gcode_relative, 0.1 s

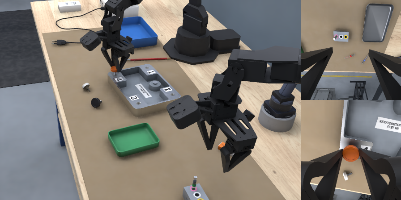R 402 -327 910, -1 1 -100, -36 93 1, 29. L 354 245 1032, 4 3 -100, -1 100 3, 66. Camera 686 709 1552, -30 -76 -58, -94 33 5

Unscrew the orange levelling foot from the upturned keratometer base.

T1 G91 G1 X0.0 Y0.0 Z0.0 A0.1 B-0.1 C13.0 S18.7
